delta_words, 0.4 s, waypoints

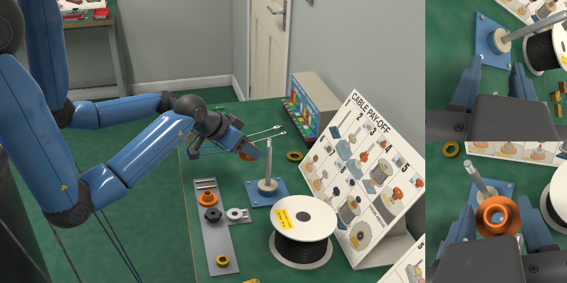R 71 616 910, 62 70 35, 49 0 -87, 52. L 5 711 1078, 80 46 -39, -2 -62 -79, 35. Base. Camera 1630, -2 54 84, 100 4 0

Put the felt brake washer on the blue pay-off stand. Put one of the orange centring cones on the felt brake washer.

R right 56 up 10 away 70 tipaway 0 close 10 L left 7 up 5 away 11 tipnear 6 ccw 3 B500500500
